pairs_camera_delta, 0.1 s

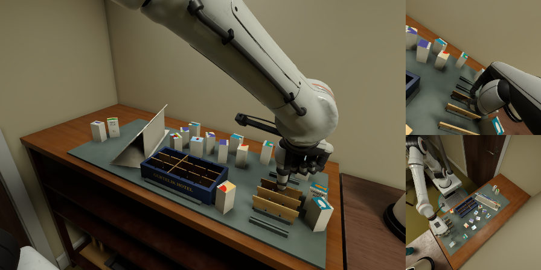R 219 120 586, -1 86 51, 57 -42 71, 5, tips 21 47 176, 22 86 178, 9 62 105, -14 57 94, -30 56 84. Base. Camera 436, 5 -89 -46

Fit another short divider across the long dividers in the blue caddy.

position x=+0 y=+13 z=+7 grip=-5 thumb thumb_x=+0 thumb_y=+4 thumb_z=+0 index index_x=+0 index_y=-4 index_z=+0 middle middle_x=+0 middle_y=+0 middle_z=-1 ring ring_x=+0 ring_y=+0 ring_z=-1 little little_x=+0 little_y=+0 little_z=+0 | base forward=+0 left=+0 turn_left=+0.0
